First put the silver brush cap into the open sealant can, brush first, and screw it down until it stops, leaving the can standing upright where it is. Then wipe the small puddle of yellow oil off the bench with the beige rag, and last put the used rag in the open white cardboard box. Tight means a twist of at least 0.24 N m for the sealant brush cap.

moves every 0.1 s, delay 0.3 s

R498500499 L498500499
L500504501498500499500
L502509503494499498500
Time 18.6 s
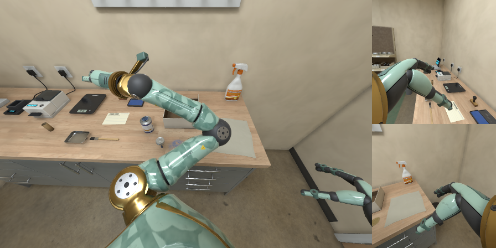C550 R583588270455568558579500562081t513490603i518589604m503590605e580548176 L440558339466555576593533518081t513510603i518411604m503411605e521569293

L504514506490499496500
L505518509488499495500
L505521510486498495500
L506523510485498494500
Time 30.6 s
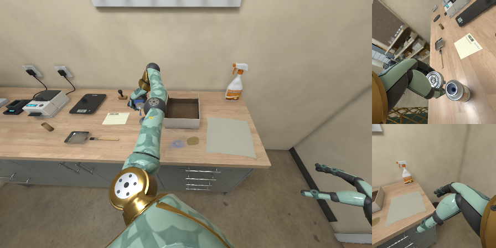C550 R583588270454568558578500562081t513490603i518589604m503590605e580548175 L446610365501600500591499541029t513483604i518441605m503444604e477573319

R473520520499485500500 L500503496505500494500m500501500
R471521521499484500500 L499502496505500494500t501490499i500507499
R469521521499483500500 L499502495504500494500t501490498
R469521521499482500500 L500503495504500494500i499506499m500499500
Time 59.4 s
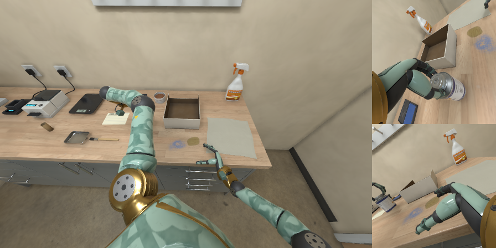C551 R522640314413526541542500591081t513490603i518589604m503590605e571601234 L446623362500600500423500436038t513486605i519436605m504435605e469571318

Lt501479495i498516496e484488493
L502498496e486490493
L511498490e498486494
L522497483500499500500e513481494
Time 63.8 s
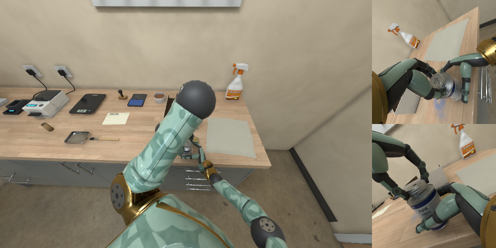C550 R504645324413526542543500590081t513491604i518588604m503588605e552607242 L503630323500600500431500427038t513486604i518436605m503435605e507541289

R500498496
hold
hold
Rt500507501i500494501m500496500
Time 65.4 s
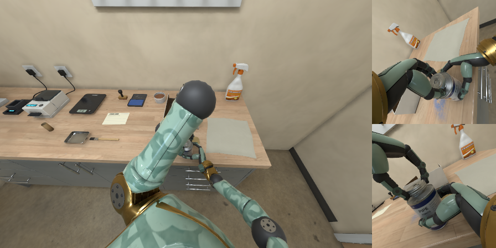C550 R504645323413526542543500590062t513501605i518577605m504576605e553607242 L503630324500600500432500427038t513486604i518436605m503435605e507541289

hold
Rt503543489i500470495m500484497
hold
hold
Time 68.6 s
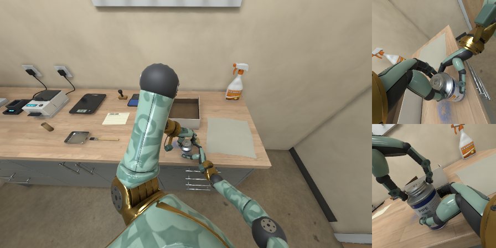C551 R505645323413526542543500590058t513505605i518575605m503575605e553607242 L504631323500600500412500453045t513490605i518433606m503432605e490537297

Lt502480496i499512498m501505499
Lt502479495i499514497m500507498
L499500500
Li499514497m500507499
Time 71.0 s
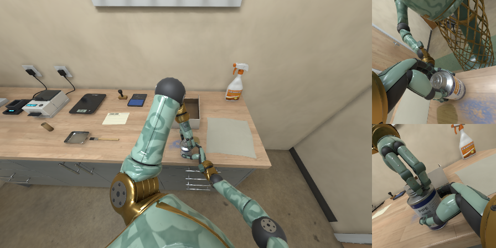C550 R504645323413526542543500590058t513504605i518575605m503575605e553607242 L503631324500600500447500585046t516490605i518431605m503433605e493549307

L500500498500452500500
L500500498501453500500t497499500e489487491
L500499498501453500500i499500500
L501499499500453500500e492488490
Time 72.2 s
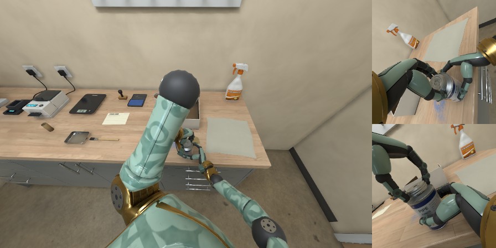C550 R504645323413526542543500590058t513504605i518575605m503575605e552607242 L504631324500600500431500427042t513491605i518437606m503437605e499538292

Lt501478496i499514497m500506498
L501500498500503501500t501480496m500507498
L501500498500520501500t500484498i500511498m500505499
L501500498501539500500t500483497i500512497m500506499
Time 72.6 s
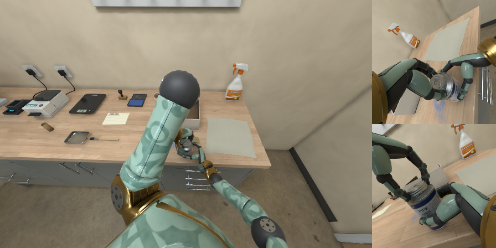C550 R504645323413526542543500590058t513505605i518575605m503575605e552607242 L504631324501600500432500427038t513489605i518438605m503438605e500538292

L499500499501547500500
L498500499500548500500t500481497i499512497
Ri498470495m501484498 L499500498500548500500t499478496i499513497m501506498e498515516
L500500497500549500500t499477495i499514496
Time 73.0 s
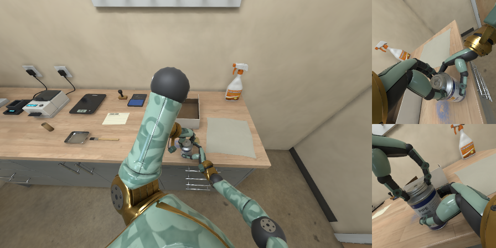C550 R504645324413526542543500590058t513505605i518575605m503575605e552607242 L504631324500600501409500459038t514489605i518439605m503439605e495538296

L500500497500549500500
L499501498500548500500e510520512
L499501498500549500500e509518510
L500500498500546500500t499484498i500511498m500505499e497513511
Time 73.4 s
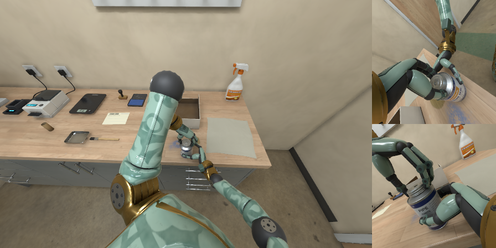C550 R505645323413526542543500590058t513505605i517575605m504575605e553607242 L504631324500600500405500531038t514489605i518439605m504439605e493543302

L499500499500528500500t499495500i500504500m500502500
Lt500501500i500499500m500499500e493503505
Lt500502500i499498500m500498500
L500499499501499500500t500503500i500497500m500497500e494501503
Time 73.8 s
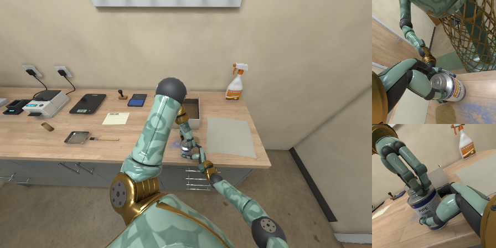C550 R504645323413526542543500590058t514505605i517575605m504575605e552607242 L504631324500600499445501584038t514488605i518438605m503438605e494549306

Lt500504500i500497500m500496500e494501503
L499499499500496500500t499503500i500495500m500495500
L500500499500479500500t499500500i500495500e485496501
L501500498500461500500t499498500i499497500
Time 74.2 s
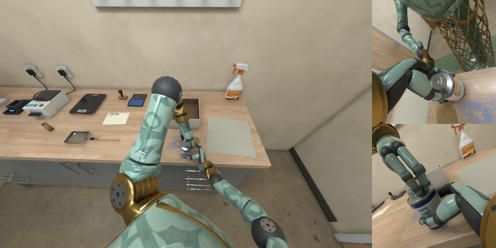C550 R504645323413526542543500590058t513505605i517575605m504575605e553607242 L503631324500600500447500585044t514491605i518435606m503435605e491549307

L500499497500454500500t499498500i500499500
L500499498500453500500i500501500e483486492
L500500498501453500500
L501500499501453500500e485488490
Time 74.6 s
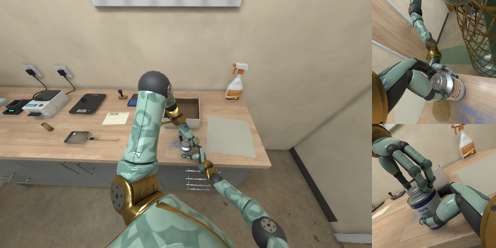C550 R504645323413526542543500590058t513504605i517574605m504575605e553607242 L503631324500600500418500557049t513492605i518430606m503431605e485545307

L501499499500457499500e487491492
L501500498500462500500e494493493
L501500497499461500500t500493500i500507500m500505500e525494491
L500500498499456500500t500501500i500510500e562498484
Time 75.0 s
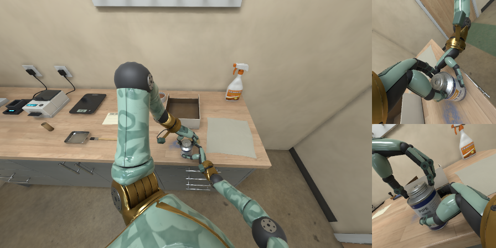C550 R505645323413526542543500590058t513504605i517574605m504575605e553607242 L504631324500600501401500489048t513491605i518431606m503431605e477539302

L500500500501462501500t500501500i500505500m500505500e564505482
L501500500502481500500t500498500m500501500e536507490
Lt501488499i499506499m500502499
Lt501480497i499511498m500505499
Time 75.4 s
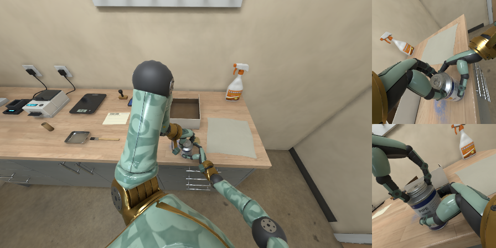C550 R505645323413526542543500590058t513504605i517574605m504575605e553607242 L504631323500600499425499434042t513489605i518436606m503434606e488536296

L498500500500500500500t501479495i499514496m500506498
Lt500484497i499513497m500506499
Lt500483497
L501500499500509500500t501477495i499516496m500507498e501504504
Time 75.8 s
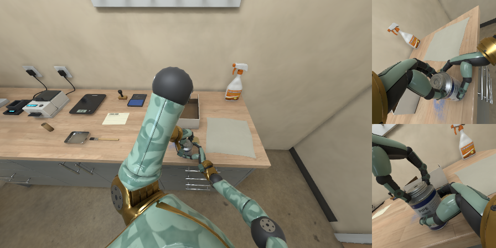C550 R504645324413526542543500590058t513504605i517575605m504575605e552607242 L503631324500600500432500427039t513487605i518436606m503436605e496537293

L501500499500527500500t501474494i499517496m501508498e494506512
L500500499500540500500
L498500499500544499500t500474494m501507498
Rt501542489i500470495 L497500499500541499500
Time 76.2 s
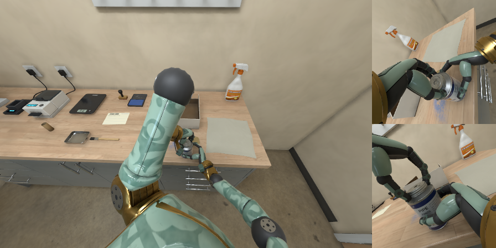C550 R504645324413526542543500590058t513505605i517575605m504575605e552607243 L504631324500600500424500435038t514488604i518438605m503437605e497537294

L497500499500533500500
L499500499501527501500
L499500499501524500500
L499500498500524500500t495475493i500518495
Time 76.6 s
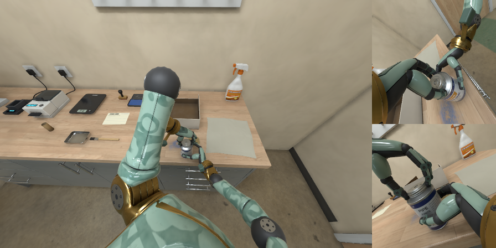C550 R504645324413526542543500590058t513505605i517575605m504575605e553607242 L504631324501600500401501490038t516487605i517438605m503437605e491540300

L499500498500525500500
L498499498500525500500t493476494i501520495
L498499497500525500500e508512506
L499500497500520500500t491477494
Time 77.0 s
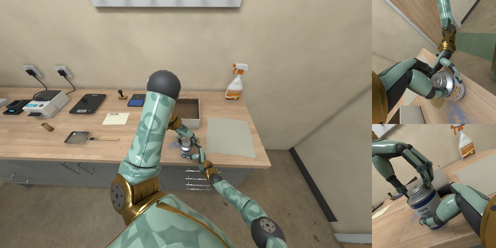C550 R504645324413526542544500590058t513504605i517574605m504575605e552607242 L503631324500600500403500526037t518486604i517436605m503438605e490543303

L499500497500511500500
hold
Lt490477494
Rt501544489i500472496m500486498
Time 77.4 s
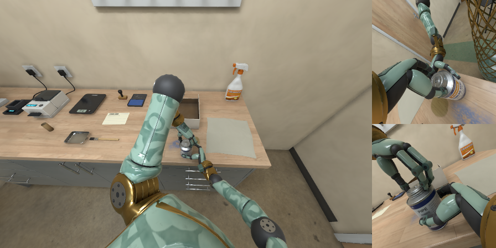C550 R504645324413526543544500590058t513503605i517574605m504574605e552607242 L503631325500600500415500553036t518486604i517436605m503438605e492547305

R499498497500500500500 Lt489477494
hold
Lt489476493
hold
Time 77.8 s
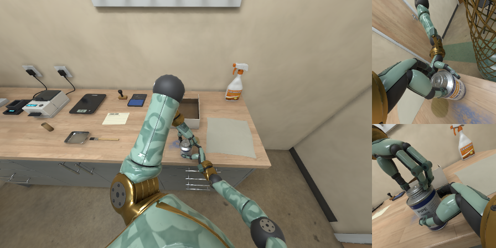C550 R504645324414526543545499589058t513503605i518573605m504574605e552608242 L503631325501600500416501554036t517486605i517436605m503439605e493547305

Rt500530496i499482498m500491499 Lt489477493i501519495m502505499
Rt500507500i500496500m500498500
Rt500499500i500501500m500501500 Lt490478494i501518496
Rt499499500i500503500m500503500
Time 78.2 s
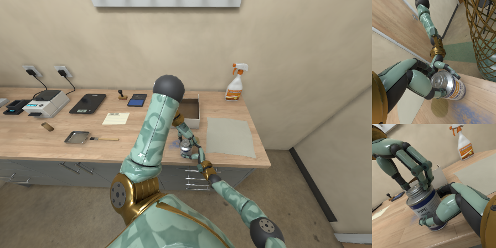C550 R504645324414526544546499589058t513503605i518573605m504573605e551608242 L503631325501600500416500554037t515486605i517436605m503439605e492547306

Rt499498500i500504500m500504500 L499499498t497480495
Rt499495500i500505500m500505500 Lt503480495i498516496
Rt500490499i500512499m500513500 Lt507480496i498514496
Rt500492499i500511499m500510500 Lt508484498i498511498m499505499
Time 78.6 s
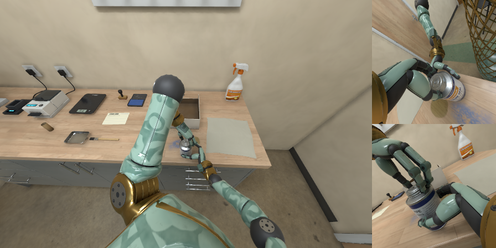C551 R504645324414526544545500589063t514500604i518576605m504576605e552608241 L503631324501600499416501555036t503485603i520438605m505437605e493547305

Rt500496500i500506500 Lt509486499i498509498m499504499
Rm499501500 Lt509486498i498510498
hold
Lt506484498
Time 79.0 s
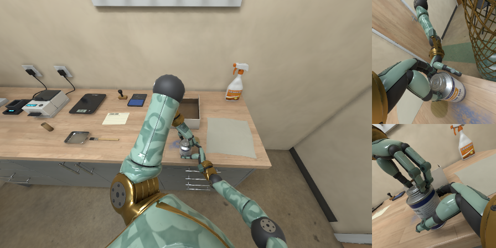C551 R504645323414526543544500590081t513491604i518588604m504587605e552607241 L503631324501600500417501555036t504486603i520438605m504438605e493547305

hold
hold
hold
R510496490500499500500 L499487498t504482497i499512497m500502499
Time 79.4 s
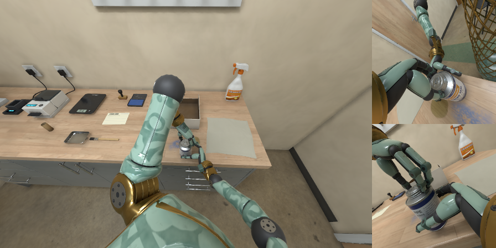C551 R504645323413526543544500590081t513492604i518587605m503587605e552607241 L503631324501600500417501555037t509487604i519438605m504438605e493547305

R522492484t500498500i500502500m500502500 L496477500500498500500
R530489480500499500500 L488481506500493501500t504481496i499514497m500503499
R533488477 L479489512501488501500t503479496i499515497
R533489471 L473495516500486500500t503477495i499516496m500504499e485507511
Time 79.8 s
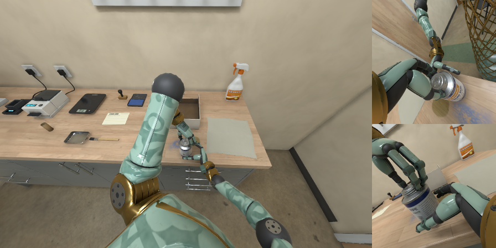C551 R508644321413526542544500590081t513492604i518587605m503587605e555607240 L503628324501600500417501555037t511487604i519437605m504438605e493545303

R532490466 L471498518500486500500t503478495i499517496
R532491464 L472500517501486500500m500505499
R531492463 L473499516501485500500
R528493465e524491470 L473498516500485501500
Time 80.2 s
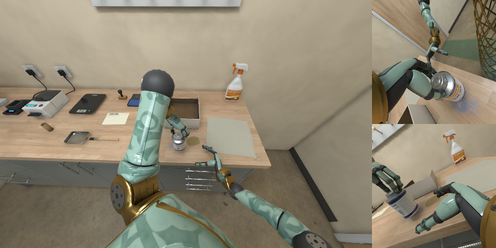C551 R522640311413526542543500590081t513490603i518587605m503589605e571601234 L493624331500600499408500539037t511486604i519437606m504438605e487544304

R524494469 L474498516500485501500
R519496476 L474499517501485501500
R514497482 L473499517501486501500e485514509
R509498487 L472499517501486500500e486515509
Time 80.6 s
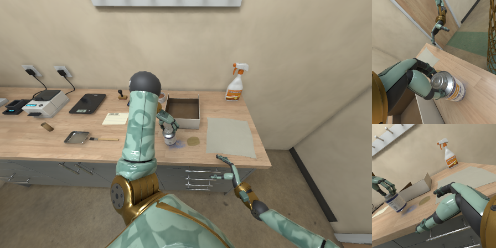C551 R536637297413526542544500590081t513490603i518587605m503589605e585595221 L481624339500600499402500517037t512486604i519437606m503438605e478546308

R505498492 L473499517500485500500
R502499495 L474498517500485501500t504478495m500504499
L473498516501486501500
L474498516501486500500
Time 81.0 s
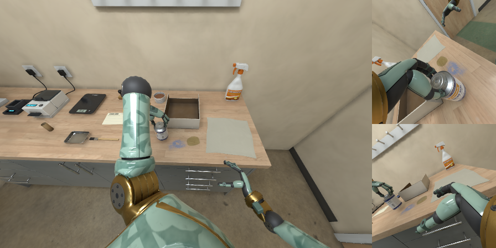C550 R542635290413526542543500590081t513490603i518587605m503589605e589592214 L469624348500600500400500495037t512486604i519437606m503438605e471551311

L474498515501485500500
L476498514501486501500
L478499513501488501500
L483501510500491501500
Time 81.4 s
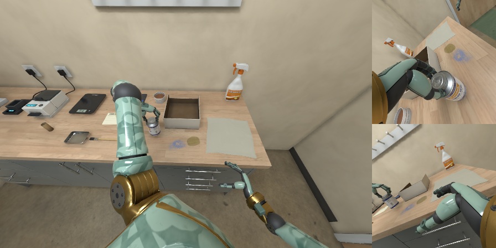C551 R542635290413526542543500590081t513490603i518587605m503589605e590592213 L457624356500600499404500473037t512486604i519437606m503438605e463556313

L488503506500493500500
L493505502501496500500
L497507499501498500500
L500508497
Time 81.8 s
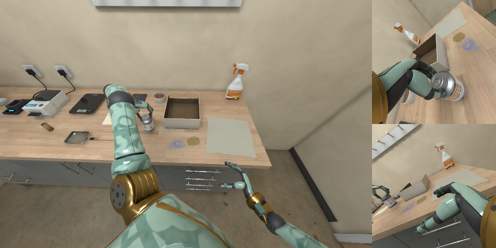C551 R543635290413526542543500590081t513490603i518587605m503589605e590592213 L448625363499600499409499457037t513486604i519437606m503438605e456563313

L501508496
L501507496
L501505497
hold
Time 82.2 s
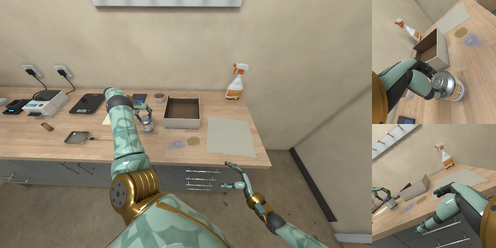C551 R543635289413526542543500590081t513490603i518587605m503589605e590592213 L447629364500600500411500455037t513486604i519437606m503438605e454567314

hold
R500500499
hold
L501501496t503483497i499513497m500503499
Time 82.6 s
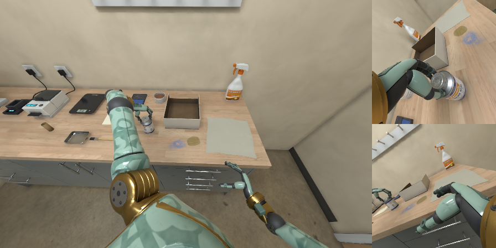C550 R543635290413526542543500590081t513490603i518587605m503589605e590592213 L447631364500600500411500455037t513486604i519437606m503438605e453569314

Lt501494500i499505500m500501500
L501500497t500501500i500499500m500499500
Lt500502500i500498500m500497500
Lt500502500i501496500m500496500
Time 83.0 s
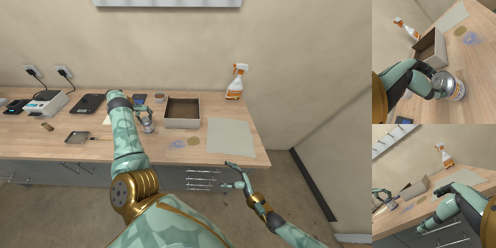C550 R543635290413526542543500590081t513490603i518587605m503589605e590592214 L447631364500600500411500455037t513487605i519437605m503439605e453569314

Lt500503500i500495500m500495500
Lt501507500i500490500m500492501
Li499491499m500493500
Lt500503500i499496500
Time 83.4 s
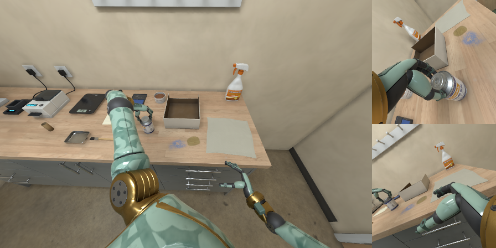C550 R543635290413526542543500590081t513490603i518587605m503589605e590592214 L447631364500600500411500455043t512490605i519434606m503435605e453569314

Lm500497500
L500497496m500498500
L500488496
L501478497t500501500i500499500m500498500
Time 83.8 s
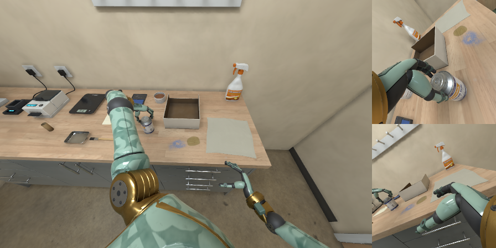C550 R542635290413526542543500590081t513490603i518587605m503589605e590592213 L447631364500600500411500455056t513495605i518426605m503428605e453569314

L501474497
L501476497
L501485497
hold
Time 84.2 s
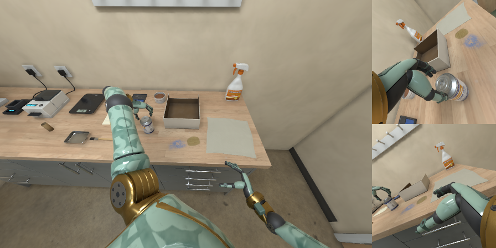C550 R542635290413526542543500590081t513490603i518587605m503589605e590592213 L447625364500600500411500455057t512495605i518426606m503426605e454566314

hold
hold
Lt500501500i500499500
Lt500504500i499495500m500509498
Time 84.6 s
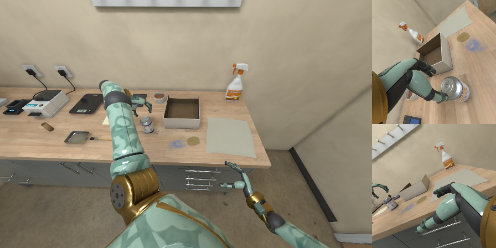C550 R542635290413526542543500590081t513490603i518587605m503589605e590592213 L447620364500600500411500455058t512496605i518426606m503426605e454563313

Lt500509500i497490500m501528485
Lt500512499i495488499m502535469
Lt500511498i496491498m502528464
Lm501513474
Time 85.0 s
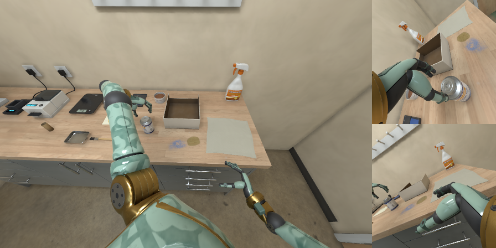C550 R542635290413526542543500590081t513490603i518587605m503589605e590592213 L447620364500600500411500455059t512498605i517423606m503430604e454563313

hold
Lm500502494
Lm500500496
L505499497500498500500t501499501i500499500e508500503
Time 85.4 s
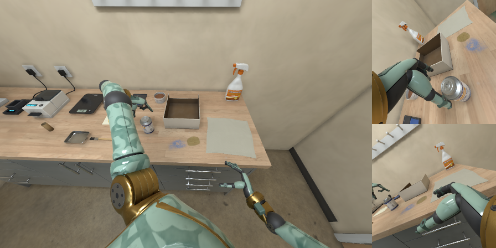C550 R542635290413526542543500590081t513490603i518587605m503589605e590592213 L447620364500600500411500455059t512509603i513413605m505463568e454563313

L516499499500495500500
L529499501500491499500t500494502i500502501m500500499
L539498502500488498500t500489502i500507502m500500498
L544498503499486498500t500493501i500504501m500500499
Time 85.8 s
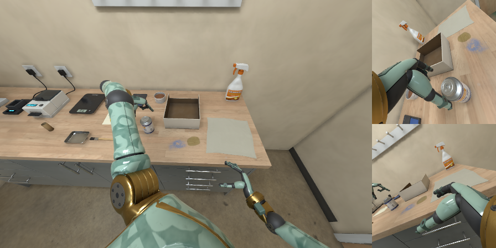C550 R543635290413526542543500590081t513490603i518587605m503589605e590592213 L448620364500600500412500453060t513510603i513413604m505464563e456562313

L547498504499485498500t500497500i500504500
L549498504499484497500t500498501i500503501e537490496
L549498504500484497500t500501500i500496499m500500501e538493494
L549499504500484497500t500498499i500503498e537496492
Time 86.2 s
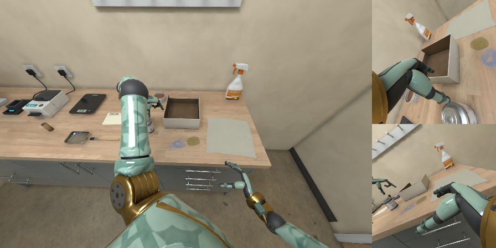C550 R542636290413526542543500590081t513490603i518587605m503589605e590592213 L466620366502600499423501437048t513501605i513419606m505463562e468554313

L550498503499484497500t500493499i500506499
L550499502499484497500t500492499i500508499
L550501499499484496500t500497500i500501500
L548503494499483494500t500490500i500509500m500500498
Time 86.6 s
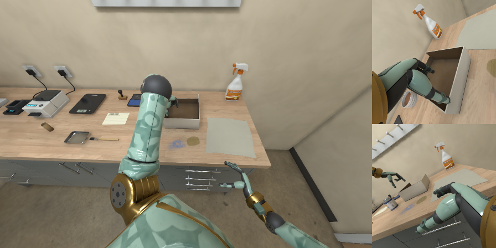C550 R542636290413526542543500590081t513490603i518587605m503589605e589592213 L488619369506600499441503419045t513500605i513422606m505463562e484549309

L547505489499483493500t499500500i499500500m501500500e532506484
L546506486499484493500t500493500i500508500m500500499e531508483
L545507485499485492500t500502500i500498500m500500501e527508483
L544508484499485492500e524509484
